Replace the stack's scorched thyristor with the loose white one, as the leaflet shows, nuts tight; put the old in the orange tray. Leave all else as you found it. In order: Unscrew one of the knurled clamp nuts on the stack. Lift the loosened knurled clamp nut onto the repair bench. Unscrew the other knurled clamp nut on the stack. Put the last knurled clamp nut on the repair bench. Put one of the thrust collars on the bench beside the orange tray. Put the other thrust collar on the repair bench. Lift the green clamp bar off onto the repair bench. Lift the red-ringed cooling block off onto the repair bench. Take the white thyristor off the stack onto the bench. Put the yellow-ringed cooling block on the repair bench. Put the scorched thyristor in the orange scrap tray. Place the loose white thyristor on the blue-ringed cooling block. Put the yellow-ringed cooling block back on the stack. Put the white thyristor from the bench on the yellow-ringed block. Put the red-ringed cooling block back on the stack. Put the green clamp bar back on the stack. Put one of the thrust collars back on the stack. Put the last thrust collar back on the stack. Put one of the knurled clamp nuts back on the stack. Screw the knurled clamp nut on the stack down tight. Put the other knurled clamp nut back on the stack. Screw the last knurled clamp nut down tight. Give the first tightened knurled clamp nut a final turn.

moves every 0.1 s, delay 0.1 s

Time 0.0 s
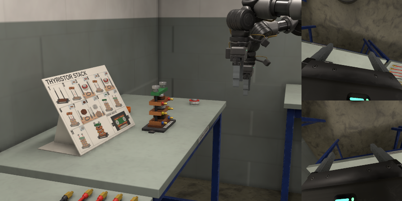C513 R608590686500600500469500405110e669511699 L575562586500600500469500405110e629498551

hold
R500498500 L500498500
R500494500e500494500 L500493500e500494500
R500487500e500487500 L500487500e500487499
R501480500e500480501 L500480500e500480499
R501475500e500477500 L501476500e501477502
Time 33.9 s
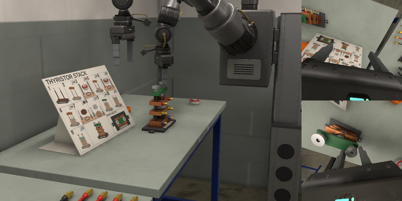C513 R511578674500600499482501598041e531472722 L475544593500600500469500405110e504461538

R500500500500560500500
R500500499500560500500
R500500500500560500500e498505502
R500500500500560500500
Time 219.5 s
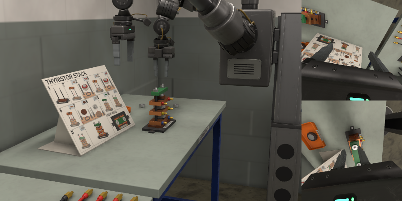C513 R509569679500600500594501467036e531478733 L475544592500600500469500405110e504461539

R483501554e518503534
R483503554500500500500e517505531
R484508553e515508529
R484514552e511512525
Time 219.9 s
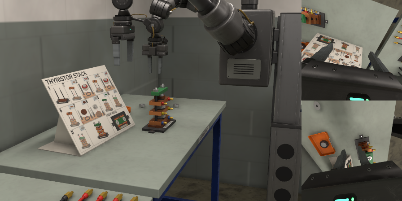C513 R502569700500600500594500467036e538480746 L475544593500600500469500405110e504461539

R484522551500500500512e508516522
R484528548
R485531546
R486533544
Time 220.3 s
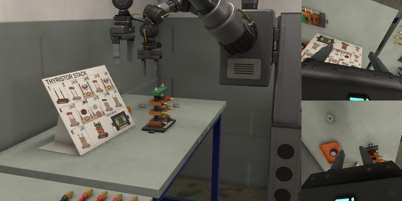C513 R496577720501600499594499467048e542485755 L475544593500600500469500405110e504461538

R486533544
R486533544
R486534543
R487536541e497531507
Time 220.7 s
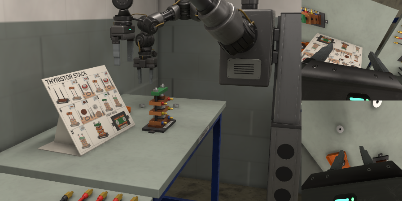C513 R490590738501600499594499467048e542495760 L475544593500600500469500405110e504461539

R489540534e496534505
R493542523
R496537511
R498527503
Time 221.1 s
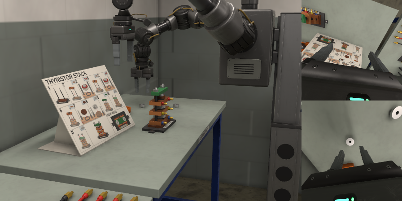C513 R486605751501600499594499467048e540508762 L475544593500600500469500405110e504461538

R499514499
hold
hold
hold
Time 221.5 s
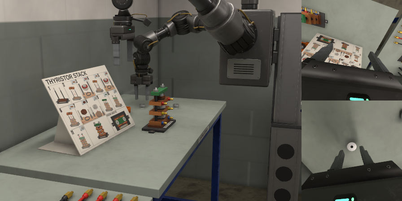C513 R486613752500600500594500467048e539513761 L475544593500600500469500405110e504461539

hold
R500505500
R500511500
R500517500
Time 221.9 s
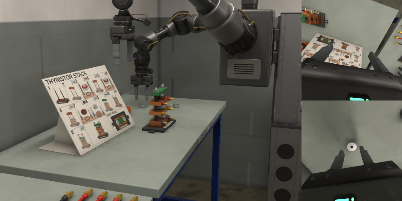C513 R486614752500600500594500467048e539513761 L475544593500600500469500405110e504461539

R499518500
R500518500e499517499
R500515500e500517500
R501509500
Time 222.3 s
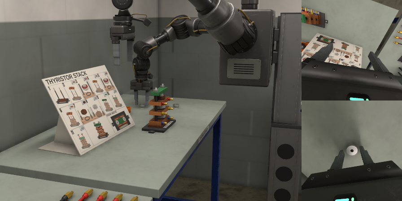C513 R485621752500600499594500467048e538519760 L475544593500600500469500405110e504461539

hold
hold
R500500500500500500460
R500500500500500500460
R500500500500500500460
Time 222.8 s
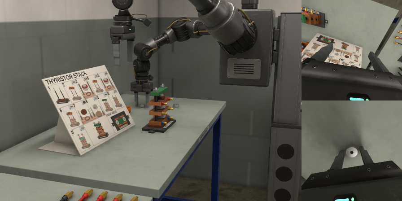C513 R486622752500600500594500467048e538521761 L475544593500600500469500405110e504461539

R500500500500500500460
hold
hold
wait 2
R500491500
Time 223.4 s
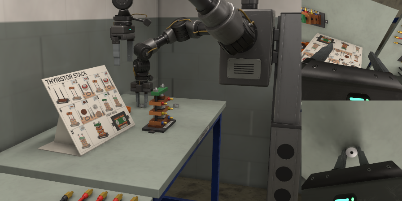C513 R485623752500600500594500467032e538521761 L475544593500600500469500405110e504461539

R500481500
R500465499
R501454497500499500500
R502447490500496500500
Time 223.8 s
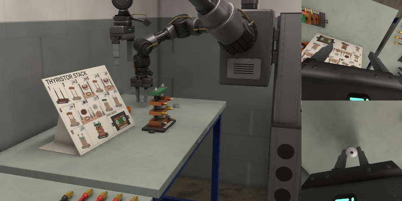C513 R485614752500600500594500467032e539517762 L475544593500600500469500405110e504461539

R504449480500491500500e505462499
R506455467500486500500
R507461458500482499500
R509466454500480499500
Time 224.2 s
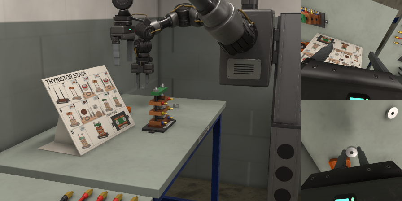C513 R487595743499600500598501480032e541503762 L475544593500600500469500405110e504461539

R509467453500479499500
R509468454500479500500
R508467453500479500500
R508469452500479500500
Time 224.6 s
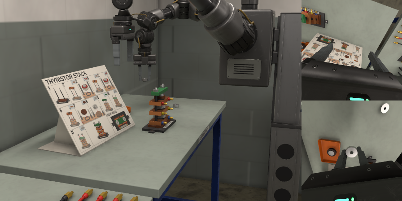C513 R491582725499600500600501508032e540493757 L475544593500600500469500405110e504461539

R509470451500478499500e493469472
R509475449499477499500e493467468
R510481447500477499500e491473466
R510488445500476500500e488484466
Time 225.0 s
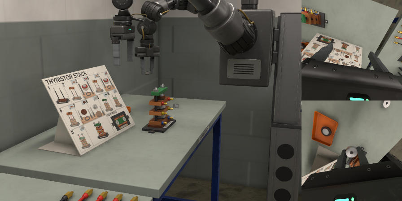C513 R494571706500600500593500538032e537482747 L475544593500600500469500405110e504461539

R510494444500475500500e486491465
R510497444499474500500e486493463
R510499443499475500500
R510500442499475500500
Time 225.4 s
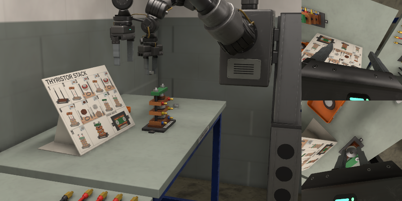C513 R498569684500600500574500567032e532477733 L475544593500600500469500405110e504461539

R511500443500475500500
R510500445500475500500
R509502448500477500500
R507510462499483500500
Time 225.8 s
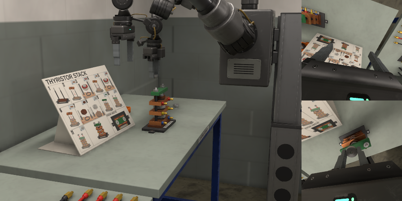C513 R502569661500600501548500588032e527476716 L475544593500600500469500405110e504461539

R505517476499490500500
R502518490499495500500
R500513498
R501508500500500500500
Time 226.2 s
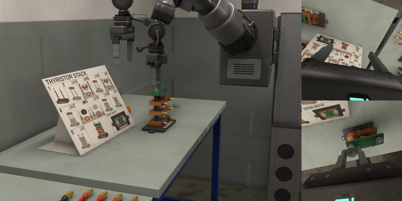C513 R504575652500600500535500594032e524479706 L475544592500600500469500405110e504461539

R501503500
hold
hold
hold
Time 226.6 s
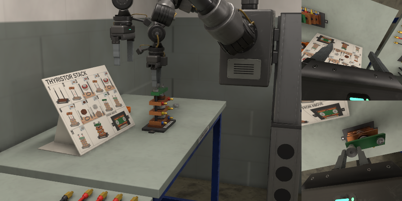C513 R504576652500600500536500593032e523481706 L475544592500600500469500405110e504461539

hold
hold
R500499501
hold
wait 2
